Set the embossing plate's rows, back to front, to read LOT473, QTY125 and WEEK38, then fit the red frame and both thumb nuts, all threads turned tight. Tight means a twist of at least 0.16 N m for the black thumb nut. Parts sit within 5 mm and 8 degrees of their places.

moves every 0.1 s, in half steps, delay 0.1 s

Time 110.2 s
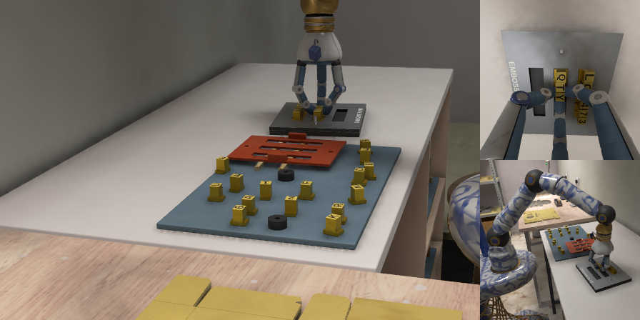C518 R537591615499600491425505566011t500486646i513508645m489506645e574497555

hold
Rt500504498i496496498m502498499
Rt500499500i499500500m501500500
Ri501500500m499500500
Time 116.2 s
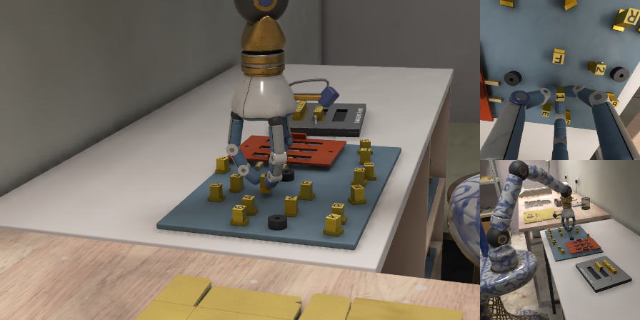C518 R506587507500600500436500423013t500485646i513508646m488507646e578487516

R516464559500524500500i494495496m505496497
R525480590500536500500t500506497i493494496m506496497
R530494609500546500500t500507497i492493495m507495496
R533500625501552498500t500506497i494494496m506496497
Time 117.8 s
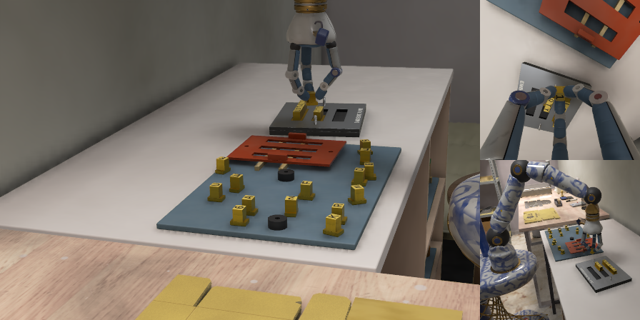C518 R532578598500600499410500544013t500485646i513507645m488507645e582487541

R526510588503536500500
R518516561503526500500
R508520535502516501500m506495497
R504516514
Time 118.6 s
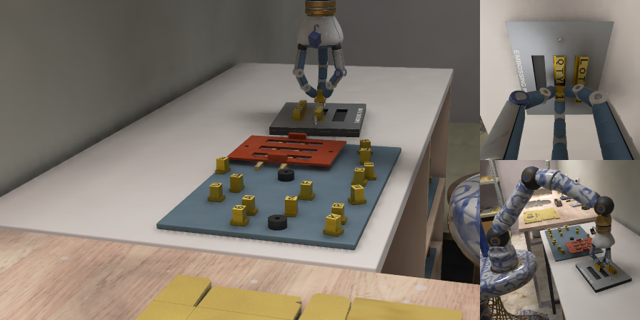C518 R538583619500600500427500568013t500485646i513507645m488506645e576494552

hold
Rt500505498i496495498m502498499
hold
Ri495495497
hold
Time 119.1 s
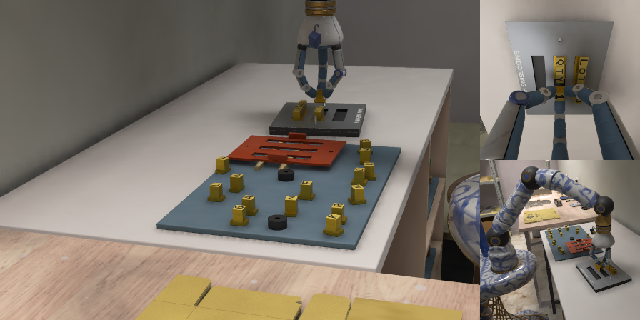C518 R538583619500600500427500568013t500485646i514507646m488507646e577494552

R502500501
R502508504496498499500
R502518504493496499500
R500524503t500506497m503497498
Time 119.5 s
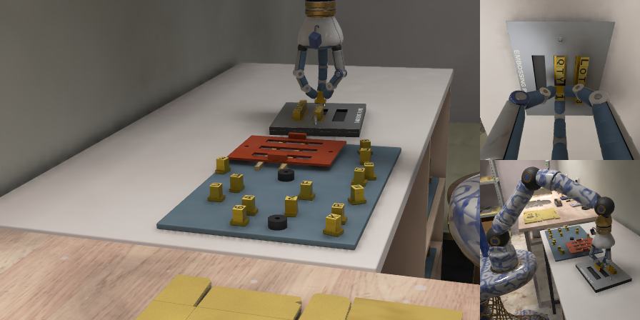C518 R538584619500600498426501567013t500485646i514507646m488507646e576495553

R500524500i494494497m504497498
R500520497t500507497
R500518497i494494496
R500514497
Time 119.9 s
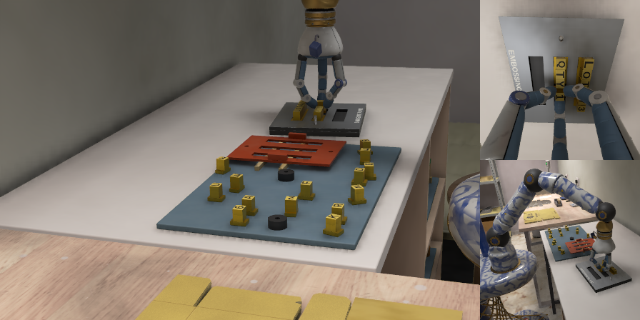C518 R538589619500600497425502567013t500485646i514507646m488506646e575497555

R501512498m504497497
hold
R500502500i494493496m505496497
Rt500508496i492492495m506496497
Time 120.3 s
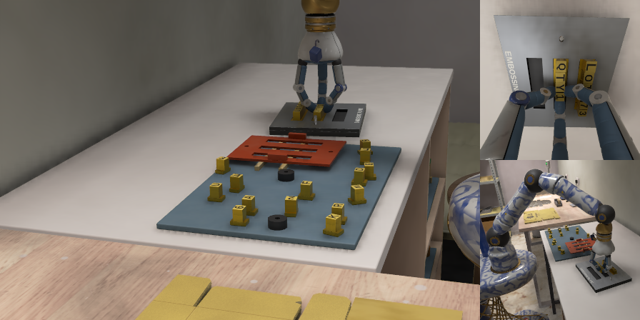C518 R538591619500600497425502567013t500486646i513507645m488507645e575497555

hold
Rt500506497i494494497m504497498
Rt500502499i498498499m501499499
Rt500499500i501500500m499500500
Rt500499500i501501500m499501500
Rt500498500i502501500m498501500
Rt500497500i502501500m498501500
Ri502501500m498501500
Rt500498500m498501500
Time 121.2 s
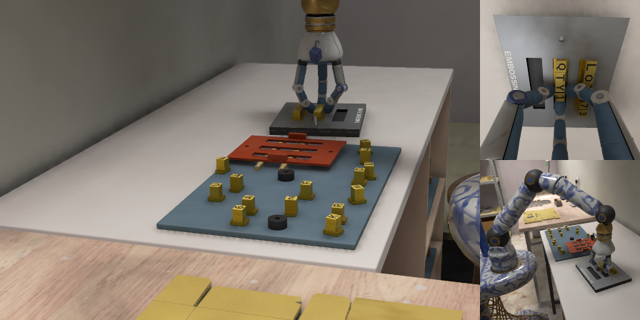C518 R538591619500600497425502567018t500482646i516509646m486508645e574497555

R500498500t500498501m497502501
R500492500i501501501m497502501
R501480498i501501501
R499460494500498500500t500499500m498501501
R495446483500494500500e509482476
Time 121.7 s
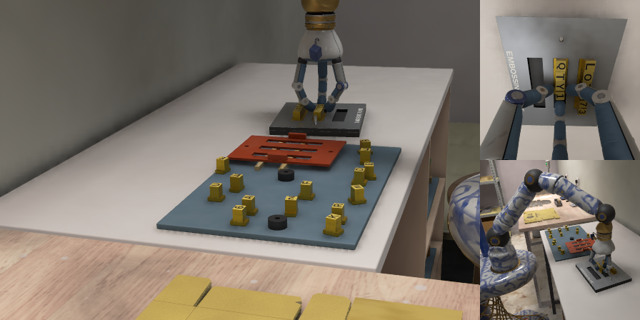C518 R538589619500600497425502567024t500480647i517510646m483510646e575497555

R493454458501486498500
R489472431501476498500
R483486404500468500500
R478494384500460500500
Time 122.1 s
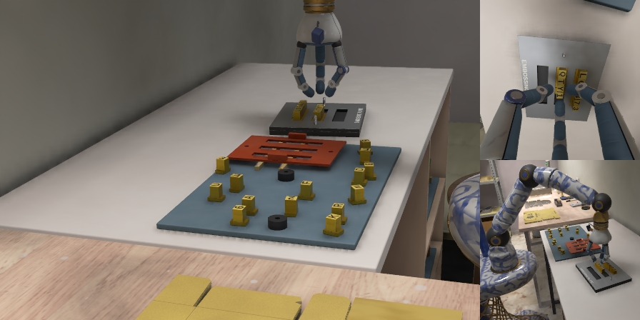C518 R536580611500600498419502559025t500479647i518510647m482510647e578491548

R477500373498456499500
R476500367498454499500
R476500367500454500500
R476498367500454500500
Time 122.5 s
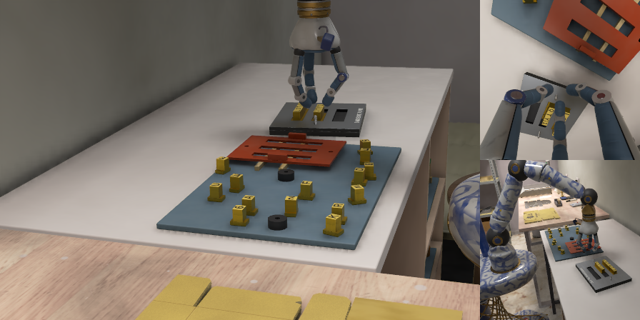C518 R532580586501600498405501532025t500479647i518510647m482510647e585484536

R478500369498456499500
R478500369498456499500
R476500367500454500500
R476498367499454502500
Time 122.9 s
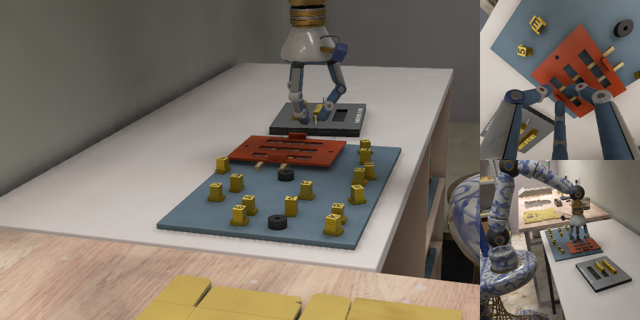C518 R527580558502600499400502500025t500479647i518510647m482510647e591480528

R476500367499454502500
R478500369497456500500
R477500370497456500500
R477500370499456502500
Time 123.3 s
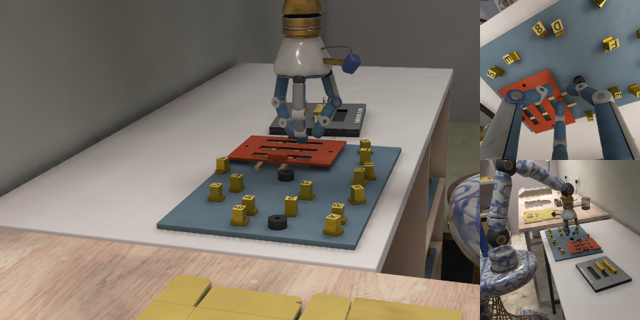C518 R522580531501600500405501468025t500479647i518510647m482510647e592480522

R477500370499454502500
R480500373499456502500
R482506390499462502500
R484512412499470502500e475516467
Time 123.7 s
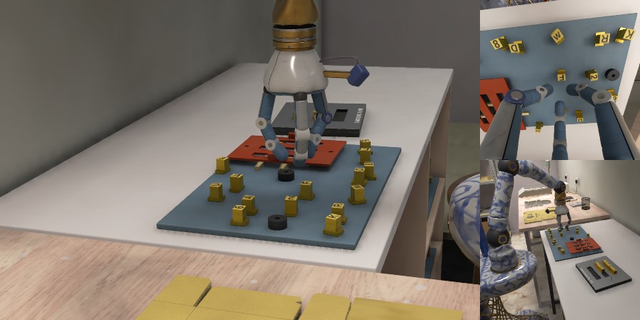C518 R517580504501600501420501440025t500479647i518510647m482510647e589482516

R488518441497480500500
R495522465498488499500
R499518489
R500512497
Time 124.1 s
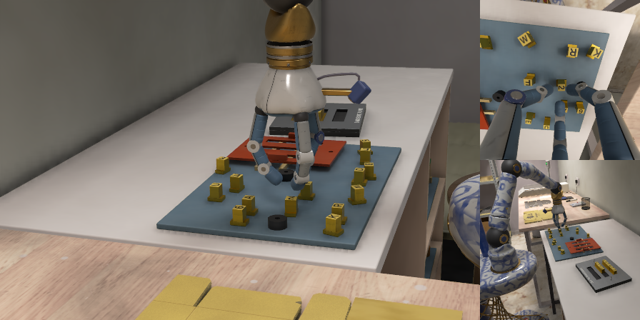C518 R514584491501600500431501428025t500479647i518510647m482510647e584485510

R500504500499500502500
hold
hold
hold
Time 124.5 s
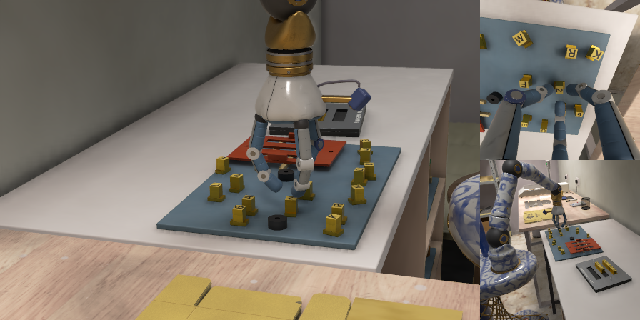C518 R514585490500600500432500427025t500479647i518510647m482510647e583485510

hold
R499516502500498500500t500505500i496498500m505498500
R497530503500496500500
R497532503t500505500i496498500m505497500
R500522503t500502499i497498499m503498499
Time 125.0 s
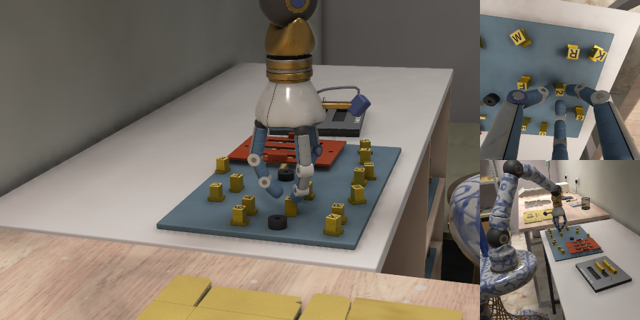C518 R514588490500600500433500426019t500483647i515509647m485509647e582486510

R502512501t500505498i493496497m506496497
Rt500508496i490493494m510494494
Ri490493495
Rt500506498i492494496m507496497
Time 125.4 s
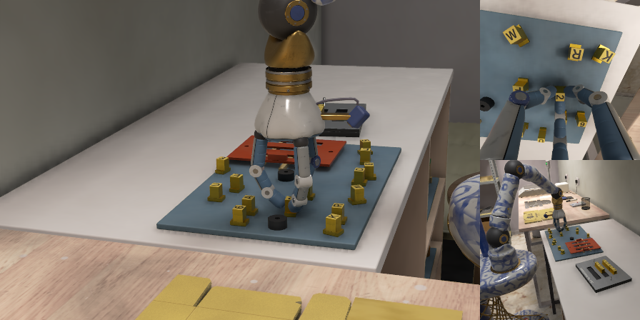C518 R514591490500600500433500426013t500485646i513508646m488507646e581486510

Rt500504498i494495497m505498498
hold
hold
R500492500
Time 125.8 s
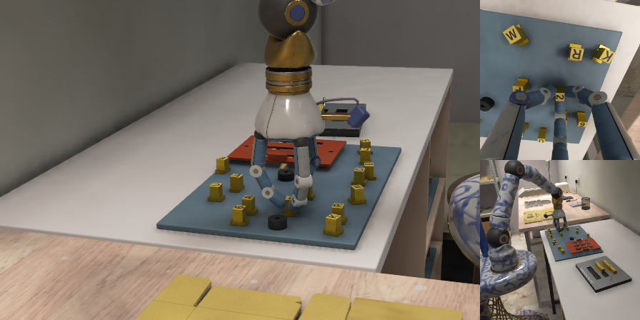C518 R514591490500600500433500426012t500485646i513508646m489507646e581486510

R502480501
R501458506500502500500
R501442514500504500500
R507446536500512500500
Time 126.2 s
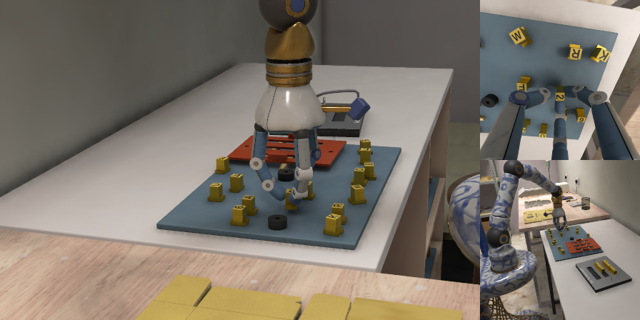C518 R514587491500600500433500426013t500485646i513508646m489507646e583485510

R511462563500522500500
R517482594500532500500t500506498i492494496m506497497
R521494617500540500500t500507497i491493495m507496496
R523498630501544498500m508496496
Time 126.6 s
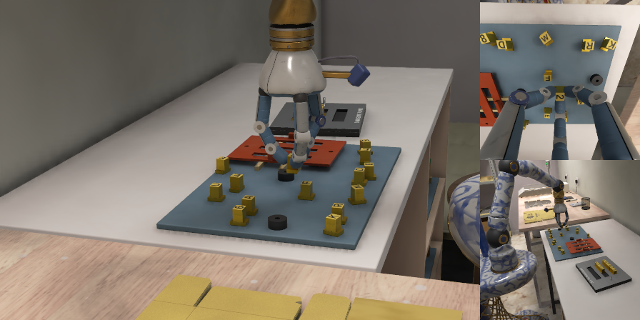C518 R516579503500600500423500437012t500485646i513508646m489507646e589482515

R524498633501546498500
R524500635501546498500
R524500638503546500500t500506498i493494496m506497497
R525500637503548500500t500507497i491493495m507496496
